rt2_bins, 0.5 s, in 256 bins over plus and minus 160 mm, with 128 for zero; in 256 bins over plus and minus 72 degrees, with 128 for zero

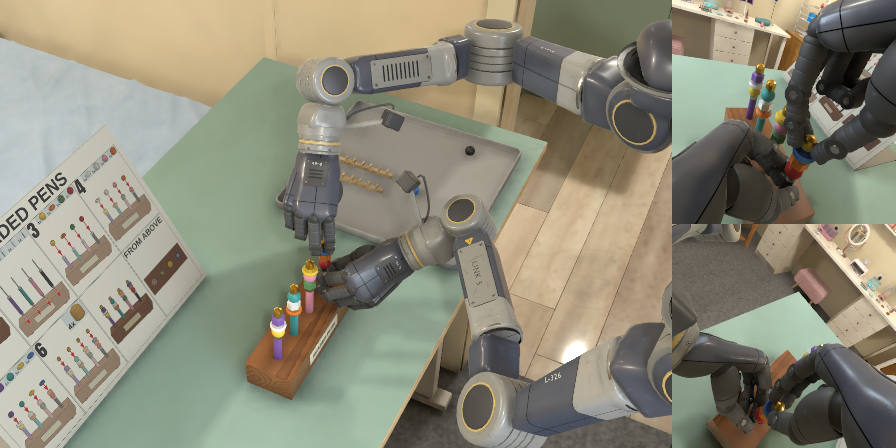R 523 -126 157, 0 1 -100, 2 100 1, 7, tips 15 35 125, 24 56 126, 6 58 127, -10 40 66, -21 39 60. L 523 -126 85, 74 -35 -58, -43 -90 0, 5, tips 15 -36 124, 21 -55 125, 4 -57 125, -12 -52 122, -27 -52 109. Base. Camera 393 808 1111, 9 -71 -70, -99 -12 0

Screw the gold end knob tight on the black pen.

0 127 128 128 128 128 44 255 129 131 127 128 129 128 128 127 127 128 128 126 129 128 127 128 128 128 128 128 128 255 128 128 128 128 128 128 128 128 128 128 128 128 128 128 128 128 128 128
